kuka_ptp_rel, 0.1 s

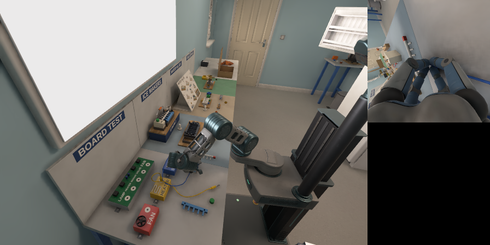R joints 9 -46 45 98 55 73 -23, 474 4 26, -39 -59 -71, 87 2 -49, 7, tips 0 -9 159, 16 0 161, 0 16 161, -11 0 160. Torso joints 541. Base. Camera 482 713 824, 8 -82 -57, -99 -11 2

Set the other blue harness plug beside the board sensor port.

PTP_REL {A1 -0.16, A2 0.14, A3 -0.17, A4 0.01, A5 0.40, A6 0.09, A7 -0.40}
GRIP(0.0)
SET_thumb({thumb_x 0.0, thumb_y 1.5, thumb_z -1.0})
SET_index({index_x -0.5, index_y 0.0, index_z -1.0})
SET_middle({middle_x 0.0, middle_y -0.5, middle_z -1.0})
SET_ring({ring_x 1.6, ring_y 0.0, ring_z -1.3})
